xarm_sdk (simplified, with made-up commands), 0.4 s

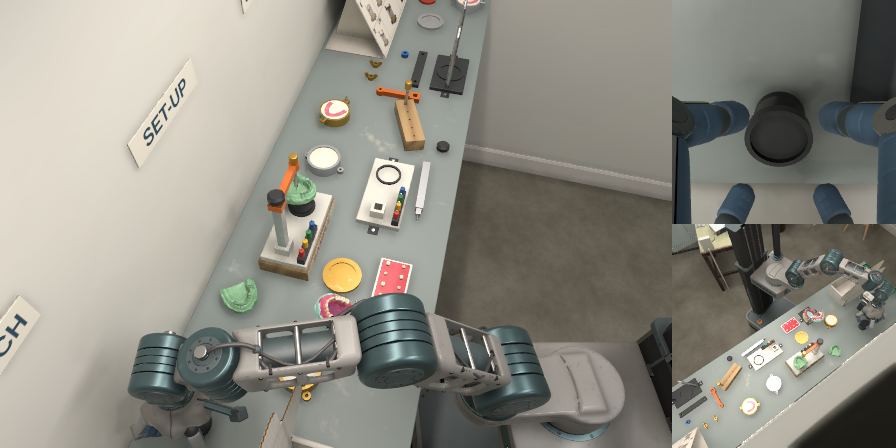R 737 44 79, 13 -4 -99, 87 49 10, 74, tips 0 -47 158, 46 0 158, 0 46 157, -46 0 157. Base. Camera 486 268 947, 0 -58 -82, -100 1 0
arm.set_servo_cartesian([737.0, 43.7, 79.3, 174.5, 5.6, 119.0])
arm.set_gripper_position(393)
arm.move_thumb(0.0, -46.8, 157.6)
arm.move_index(46.3, 0.0, 157.6)
arm.move_middle(0.0, 46.3, 157.3)
arm.move_ring(-46.2, 0.0, 157.3)
base.move(0.0, 0.0, 0.0)

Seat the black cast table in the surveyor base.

arm.set_servo_cartesian([737.9, 38.8, 50.0, 174.3, 5.6, 119.0])
arm.set_gripper_position(378)
arm.move_thumb(0.0, -43.8, 157.6)
arm.move_index(43.4, 0.0, 157.6)
arm.move_middle(0.0, 43.5, 157.4)
arm.move_ring(-43.2, 0.0, 157.3)
